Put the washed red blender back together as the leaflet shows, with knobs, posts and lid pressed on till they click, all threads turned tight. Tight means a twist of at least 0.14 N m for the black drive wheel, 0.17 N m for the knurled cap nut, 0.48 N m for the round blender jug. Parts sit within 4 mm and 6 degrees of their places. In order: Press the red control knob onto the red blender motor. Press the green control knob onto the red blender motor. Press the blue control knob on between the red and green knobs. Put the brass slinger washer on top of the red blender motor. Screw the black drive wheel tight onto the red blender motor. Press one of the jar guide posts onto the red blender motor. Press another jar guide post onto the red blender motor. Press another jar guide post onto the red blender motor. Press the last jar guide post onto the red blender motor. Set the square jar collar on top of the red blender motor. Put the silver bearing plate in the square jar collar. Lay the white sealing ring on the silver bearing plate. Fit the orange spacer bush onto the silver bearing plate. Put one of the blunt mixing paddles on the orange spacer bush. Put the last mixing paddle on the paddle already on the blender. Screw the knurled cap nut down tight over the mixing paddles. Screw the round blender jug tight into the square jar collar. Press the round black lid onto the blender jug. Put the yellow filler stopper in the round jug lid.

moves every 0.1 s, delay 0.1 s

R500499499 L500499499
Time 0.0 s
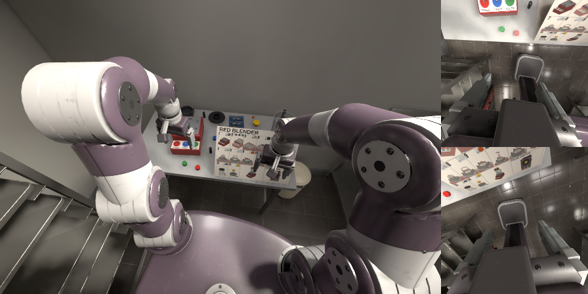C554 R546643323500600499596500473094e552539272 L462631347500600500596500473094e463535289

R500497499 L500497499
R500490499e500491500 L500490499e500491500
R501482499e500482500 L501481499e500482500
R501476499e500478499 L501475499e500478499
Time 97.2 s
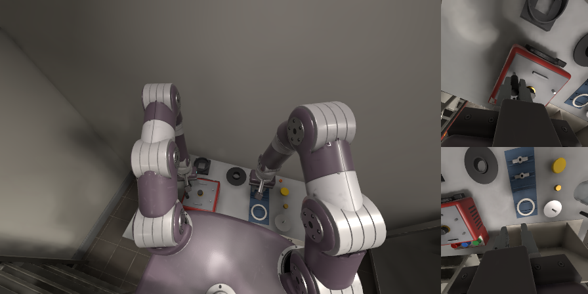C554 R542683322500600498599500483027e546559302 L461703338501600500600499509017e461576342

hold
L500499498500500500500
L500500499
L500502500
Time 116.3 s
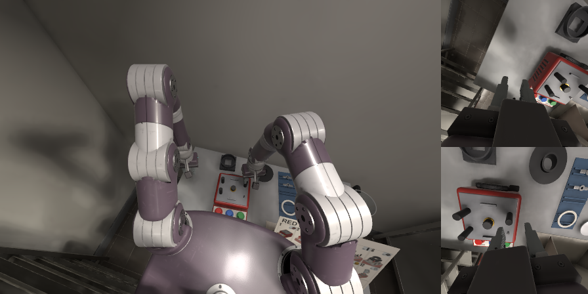C554 R543690335500600501599500515042e545569308 L465683343501600500600499509028e464557330

R554495476501494500500
R558499475501493500500
R559500474501493500500
R559500473500493499500
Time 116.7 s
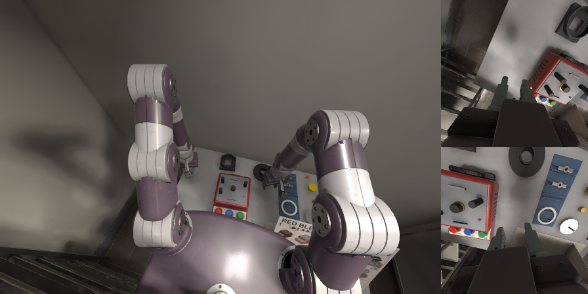C554 R564689326498600502597501524042e562566303 L464683343501600500600499509028e464557330

R558500473500492499500
R558500473501492499500
R558500473501492499500
R558501472501492499500
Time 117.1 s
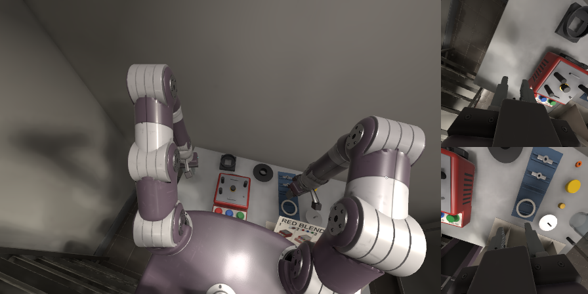C554 R589689316498600504594501535042e580565295 L464683343501600500600499509028e464557330

R558501472500492500500
R558501473500492500500
R558500473501491499500
R558500473501491499500
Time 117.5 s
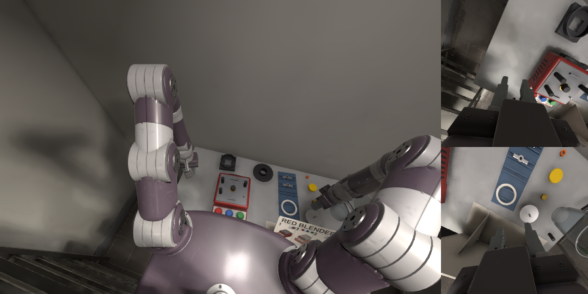C554 R614689305496600506588501547042e596568284 L464683343501600500600499509028e464557330

R557500473500492499500
R557500473500492499500
R557500474501492500500
R557500474501492500500
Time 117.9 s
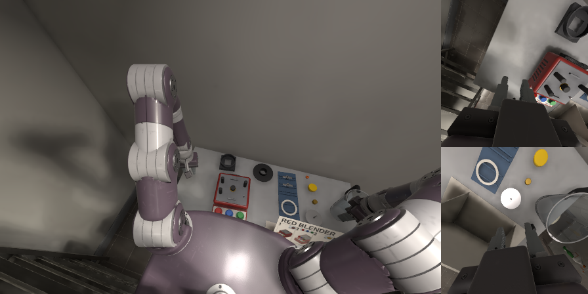C554 R638689295494600507582501558042e609573274 L464683344501600500600499509028e464557330

R556501474500492499500
R551506476500492499500
R538519481500492500500
R525534487500493500500
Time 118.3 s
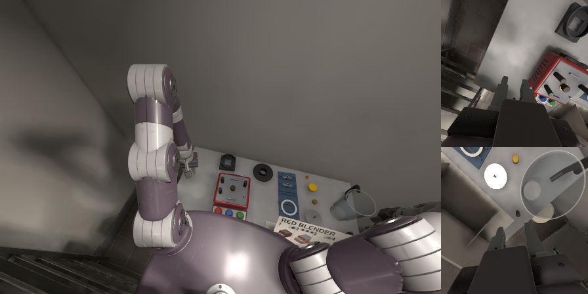C554 R661695285492599507573501568042e620584268 L464683344501600500600500509028e463557331

R512549493501494500500
R503557497501494499500
R498556499501494499500
R498549499501495499500
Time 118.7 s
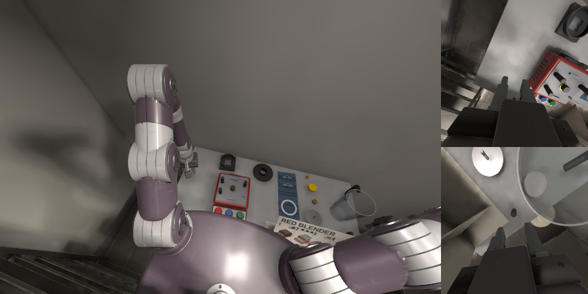C554 R663716284491599507567501574042e626605268 L464683344500600500600500509028e463557330

R498536499500496499500
R498522499
R498510499500499500500
hold
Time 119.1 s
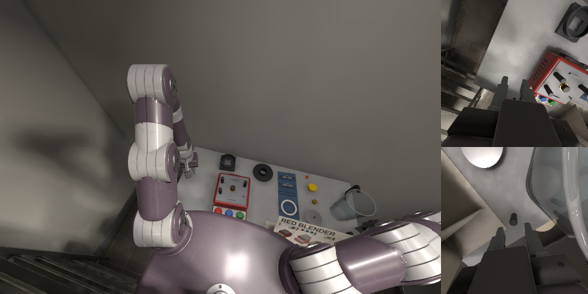C554 R663727284490599507564501577042e627615268 L464683344500600500600500509028e463557330

hold
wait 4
R498499499
hold
hold
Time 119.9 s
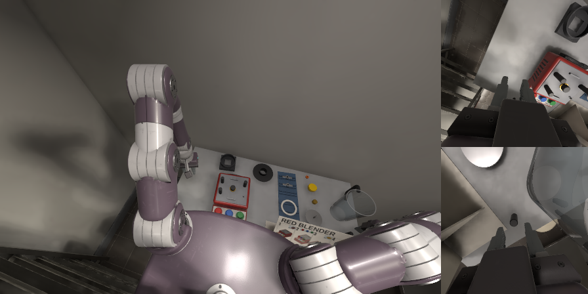C554 R662727284491599507564501577042e627615268 L464683344500600500600500509028e463557330

R499499500
R498505501501500499500
R496511502
R496515502
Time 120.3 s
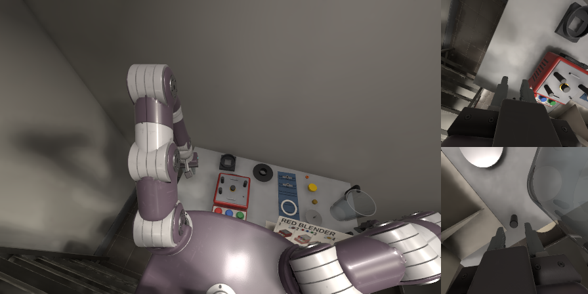C554 R662730285491599507564500577042e627617268 L464683344500600500600500509028e463557330

R497516502
R497515501
R497512500
R498506500
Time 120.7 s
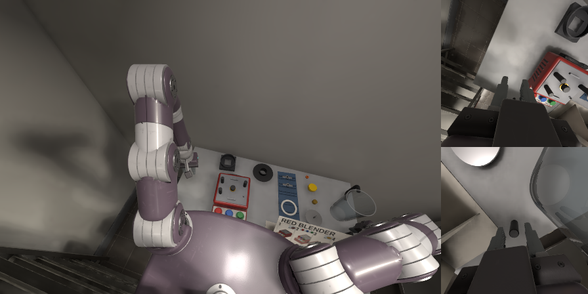C554 R661737285491599507564500577042e626624269 L464683344500600500600500509028e463557330

hold
hold
hold
R499499499500500500460
R499499499500500500460
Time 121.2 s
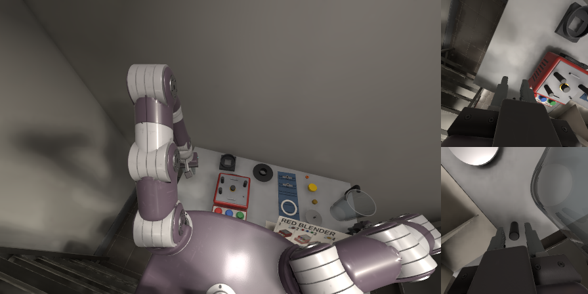C554 R661737285491599507564500577040e626624269 L464683344500600500600500509028e463557330

R499499499500500500460
R498500499
R499493500
R499482500500501500500
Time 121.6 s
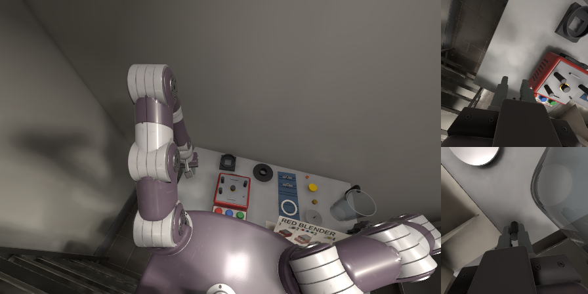C554 R661736285491599507564500577017e626623269 L464683344501600500600500509028e464557330

R500465500500502500500
R499448499500503500500
R494439500500504501500
R487437503500504501500
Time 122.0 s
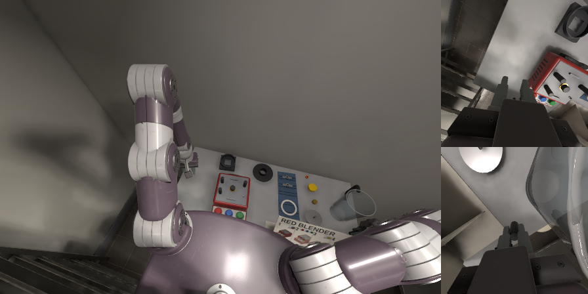C554 R661720285492599508567499574017e625604268 L464683343500600500600500509028e463557330

R477442507500504501500
R465451510500505501500
R453463513500506501500
R444477516500506501500
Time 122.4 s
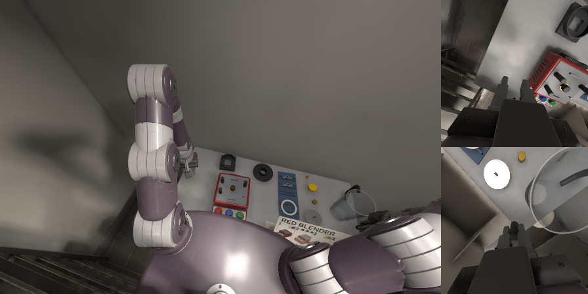C554 R649697289493599508572499569017e615580271 L464683344500600500600500509028e463557330

R439488517500506501500
R438496518500506501500
R438500518500506501500
R438501517501506501500
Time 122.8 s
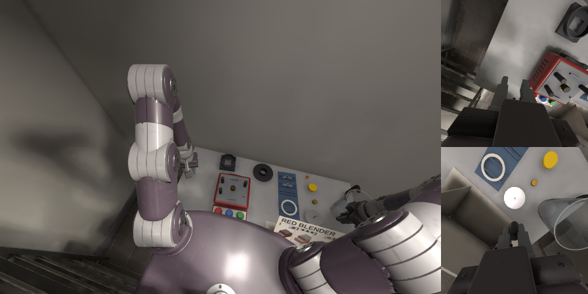C554 R624693297494599508578499562017e602572278 L464683344500600500600500509028e464557330

R438501517501506501500
R438501517501506501500
R438500517501507501500
R438500517501507501500
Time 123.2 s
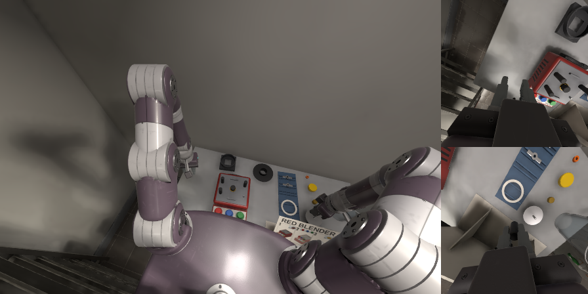C554 R597694304495599509584499554017e585570285 L464683343500600500600500509028e464557330

R439501518500506502500
R439501518500506502500
R439501518501506501500
R438501518501505501500
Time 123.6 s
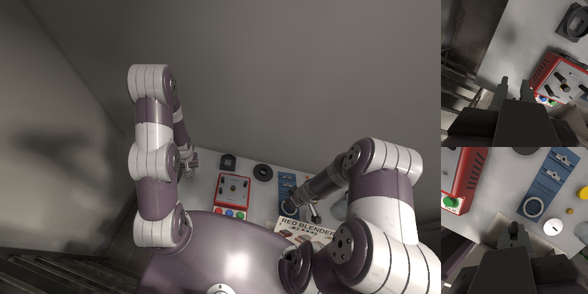C554 R571695312496600509589499546017e566570291 L464683343501600500600500509028e464557330

R438500518501505502500
R438500518501505502500
R441503517501505501500
R446508515501504501500
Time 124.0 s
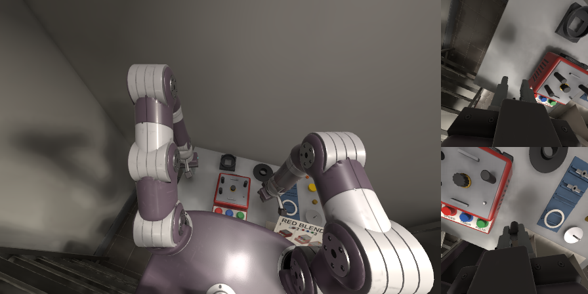C554 R545696319497599510592499539017e546571298 L465683343501600500600499509028e464557330

R459511512501504502500
R477513507
R490511503500501501500
hold
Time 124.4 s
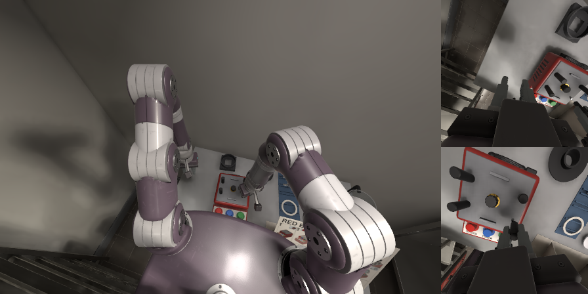C554 R531701323497599510594500535017e538577302 L465683343501600500600499509028e465557330

hold
hold
hold
hold
hold
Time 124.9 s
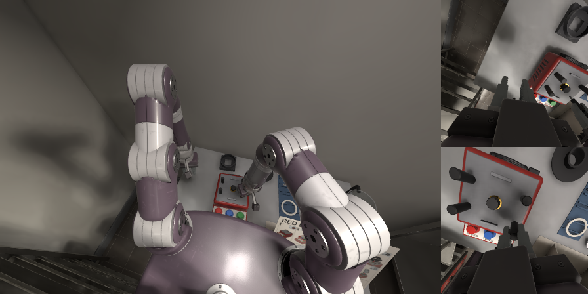C554 R530702324496599510594500535017e537577302 L465683343501600500600499509028e464557330

R502500499
hold
hold
R501499498
hold
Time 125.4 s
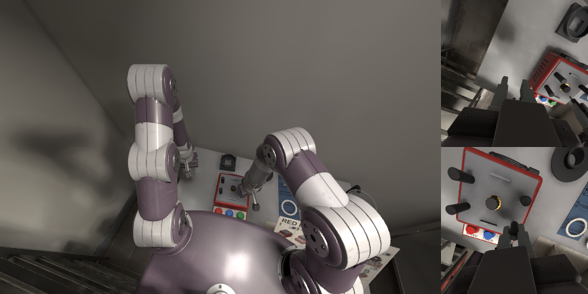C554 R530702324496599510594500535017e538577302 L465683343501600500600499509028e464557330

R501500499
R501502499
R500504499
R500504498
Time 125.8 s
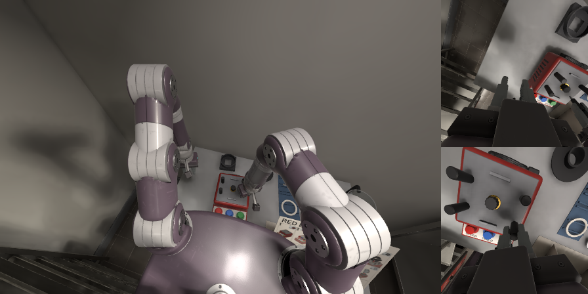C554 R530703324496599510594500535017e537578302 L465683343501600500600499509028e464557330

R500504499
R501505499
R501505499
R501505498
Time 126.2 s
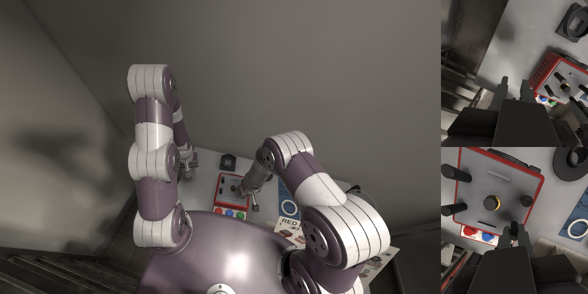C554 R530705324496599510594500535017e538581302 L465683343501600500600499509028e464557330

R501505499
R501505499
R501505498
R501507499
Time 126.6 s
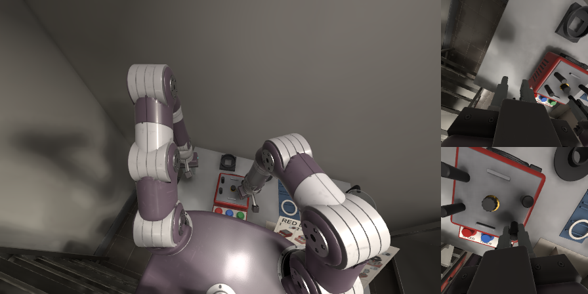C554 R530707324496599511594500535017e538582302 L465683344501600500600499509028e464557331

R501510499500501500500
R501512499
R501513498
R501500500500500500500
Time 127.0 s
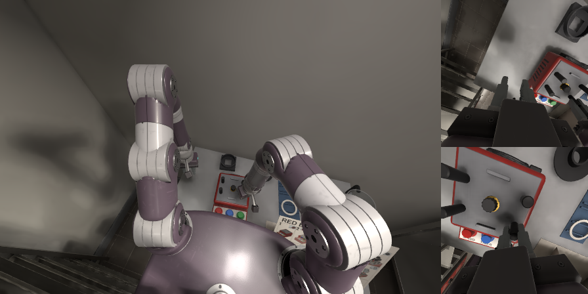C554 R530707325496599512594500534017e538583302 L465683344501600500600499509028e464557331

R501500499
hold
hold
hold
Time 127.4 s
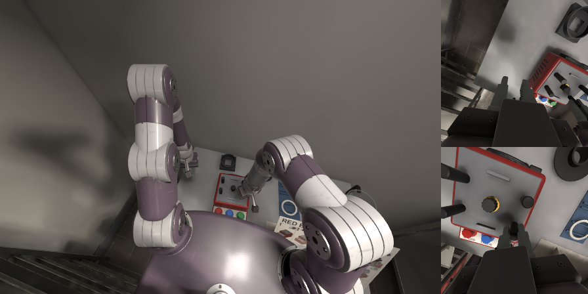C554 R530707324496599511594500534017e538582301 L465683344501600500600499509028e464557330

hold
R501500499500500500511
R501500498
hold
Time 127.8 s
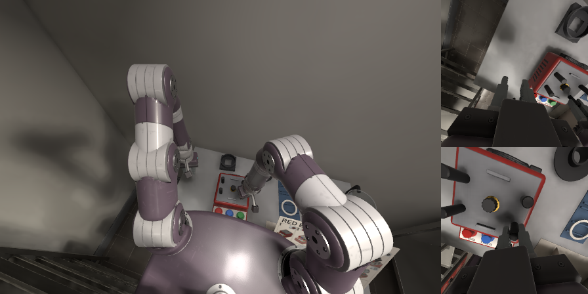C554 R530707324496599511594500534028e538583301 L465683343501600500600499509028e464557330

hold
hold
R500491498 L504503504500501500500
R500480499 L510510512500503500500
R501481499 L511510512
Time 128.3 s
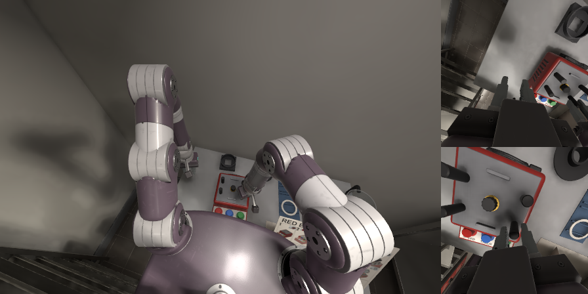C554 R530704324496599511594500534028e538579301 L466684345501600500600499508028e466559332

R501491499
hold
hold
L500499499
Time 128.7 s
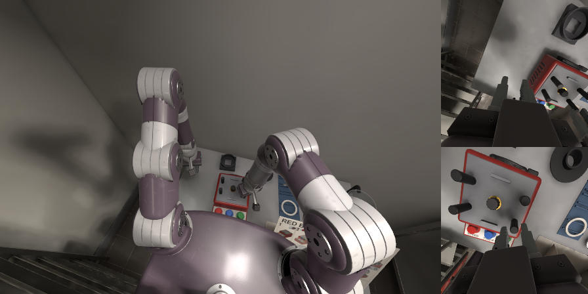C554 R530701323496599511594500534028e538576300 L468686347501600499600499506028e467561333

hold
hold
R500499500
Re502502496
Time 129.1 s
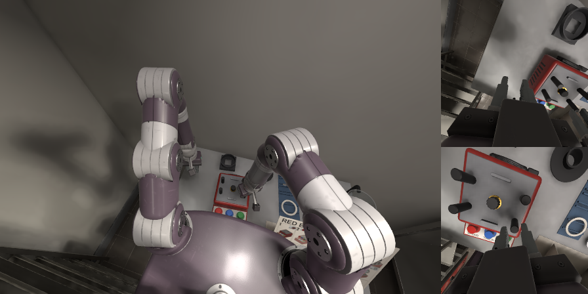C554 R530701324496599511594500534028e538576301 L468686348501600500600499506028e467561333

R501495499500501501504e503499492 L504502502500501501500
R505479499499505500500 L515514518500503501500
R513468500498510499500 L527526533500504500500
R528479504498514500500e517478510 L532531541500505500500
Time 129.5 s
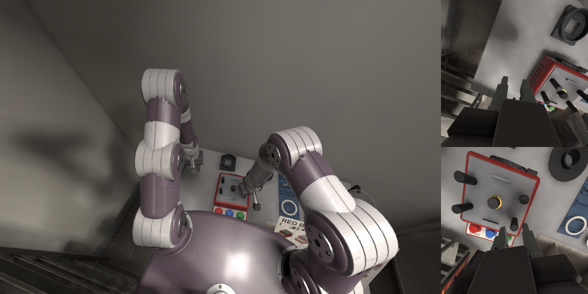C554 R532694324496599511596500529032e539568303 L472691354500600499600500503028e472568339

R542496506498516500500e529496511 L533532542501506500500
R554509507498518499500e537508515 L534532541501506499500
R559515507498520499500e542515517 L534531540501506499500
R561518506498521499500e545518518 L533531541501506500500
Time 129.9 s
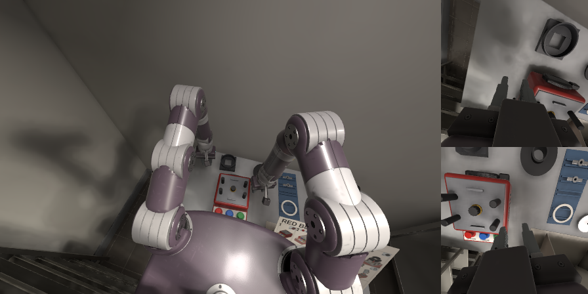C554 R550694327499600508600501504032e554570308 L486706371500600498600500495028e481586346

R561518506498521499500 L531533540501505500500
R561519504498522499500 L527534535502505499500
R560519498498522499500 L522533528502504499500
R558518486499522500500e550518498 L513526517501503499500
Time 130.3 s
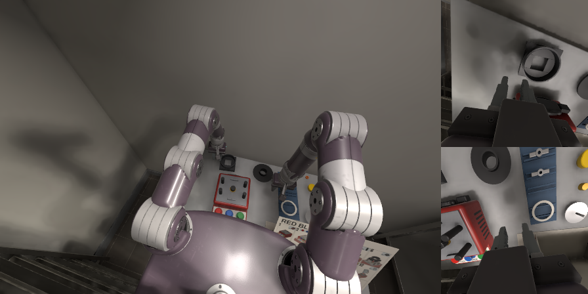C554 R576703330500600505596501472032e575578314 L498721387500600499599500487028e487609349

R556518475499523500500e549519489 L506518507501502499500
R554518469498522500500e547519483 L502508501
R552518467498521500500 L500501499
R551518466498520500500
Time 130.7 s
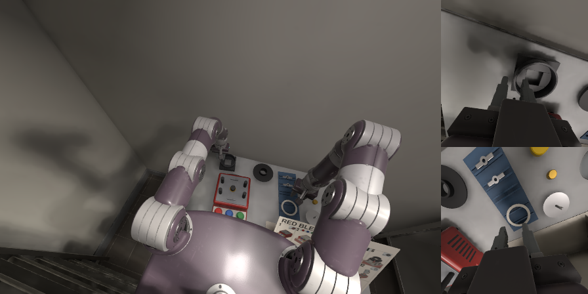C554 R600710320500600502582501443032e597585308 L501727391500600499599500485028e487615349

R550519468498519500500
R545522472498517500500e505535448
R537524477498515500500
R524522480496513501500e489536461
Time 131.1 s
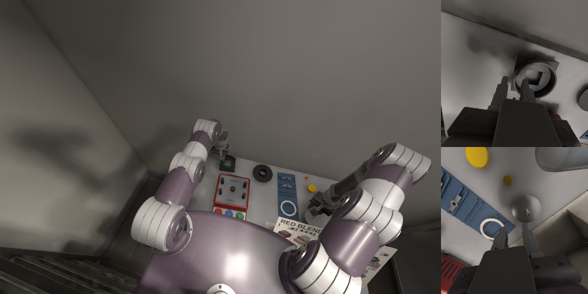C554 R619720309501600503566502425032e612595298 L500728391500600499599500485028e486616349

R511516491497507501500
R502508496496503502500e471522477
Re468516476
Re466516475
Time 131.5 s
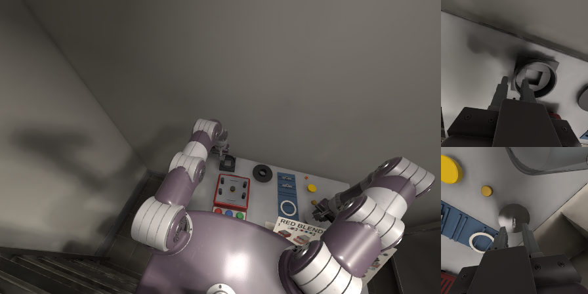C554 R624728305500600502558501418032e615602297 L500730391500600499599500485028e487619349

Re466514475
R500500499e466515475
Re466515475
Re466515475
Re466515475
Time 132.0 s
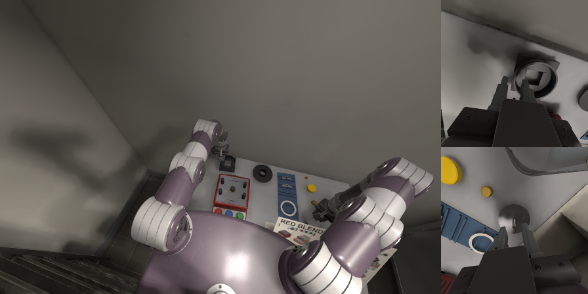C554 R624728305501600502558501418032e615601297 L500730391500600499599500485028e487618349

Re466515475
Re466515475
Re466515475
R498499498500500500500
hold
R498499499
L500504499
L502512499
L502517499
L500517500501500500500
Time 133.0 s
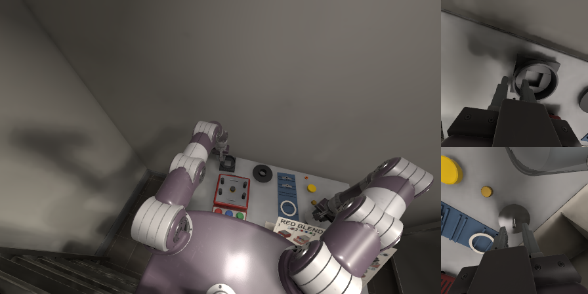C554 R624727305501600502558501418032e615601297 L501733391500600499599500485028e487624349

L499512499
hold
L499500499
hold
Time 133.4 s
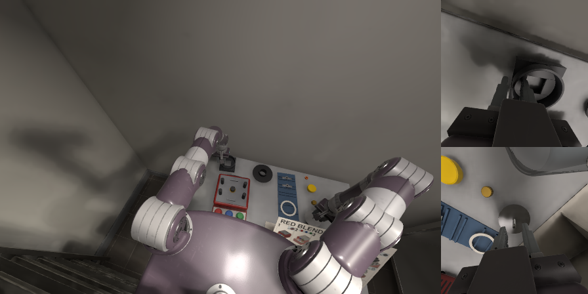C554 R624727305501600502558501418032e615601297 L501738391500600500599500485028e487627348

hold
hold
L498500499500500500472
hold
hold
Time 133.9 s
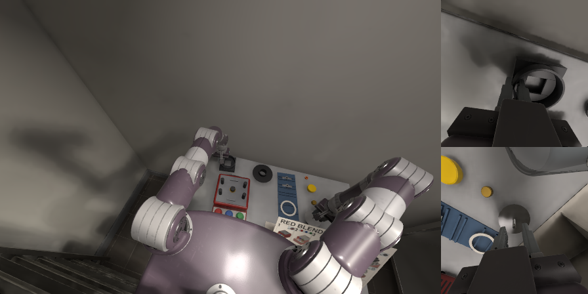C554 R624728305501600502558501418032e615601297 L501738391500600500599500485006e487627348

hold
hold
L499491499500502500500
L499480499500504500500
L499464500500511500500
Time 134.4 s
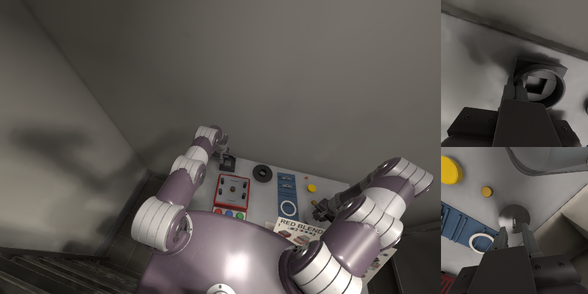C554 R624728305501600502558501418032e615601297 L501732391500600500598500480006e487623348

L499449499500520500500
L500440495499526500500
L502438490499530500500
L506441482499533500500
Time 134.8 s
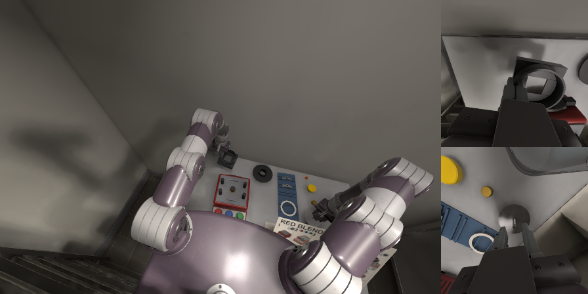C554 R624728305501600502558501418032e615601297 L502710389500600501585500448006e488598348

L510446472499535500500
L514457461499537500500
L518469452499537500500
L520480446499536500500
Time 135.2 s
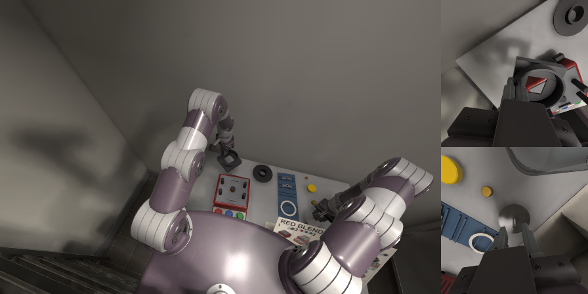C554 R624728305501600502558501418032e615601297 L508692374500600501546501411006e492576338

L521488442499535500500
L520495444499533500500
L518501449499530500500
L513506462499524500500
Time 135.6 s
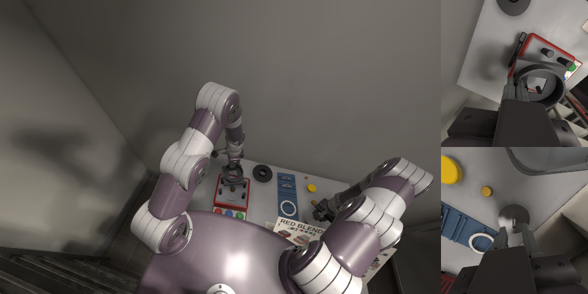C554 R624728306501600502558501418032e615601297 L517689351500600501499501400006e500568328

L507511479499517500500
L502510491499509499500
L500505497500503499500
L499500499500501500500
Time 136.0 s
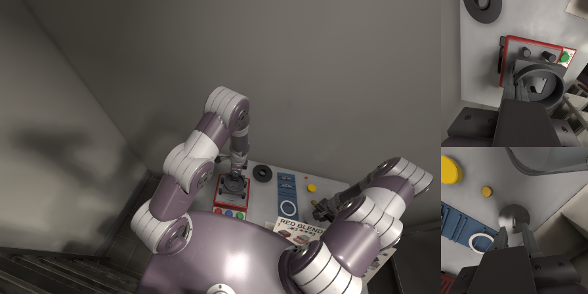C554 R624728306501600502558501418032e615601297 L519693346500600500483500401006e504570326

hold
hold
L498500499
L497501499
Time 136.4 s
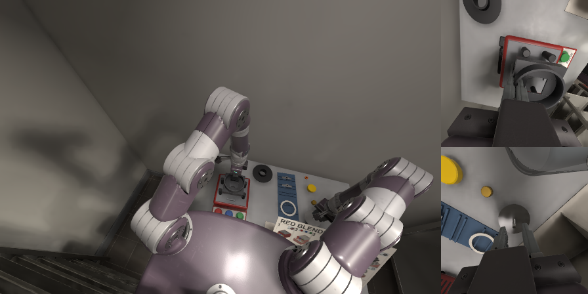C554 R624728306501600502558501418032e615601297 L519693346500600500482500402006e504570327

L497502499
L497502498
L497502499
L498503499
